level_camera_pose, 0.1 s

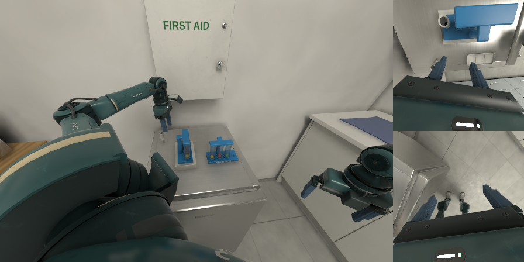R 396 405 191, 5 100 6, 84 -1 -55, 110. L -150 372 563, 8 100 -5, -16 -4 -99, 55. Base. Head 51 36. Camera 1411, 0 58 81, 100 0 0
R599601298505600506584499445110 L463593391508600495484496401055 B500500500 E500500

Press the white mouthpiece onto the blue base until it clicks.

L452599395514599496481498402055
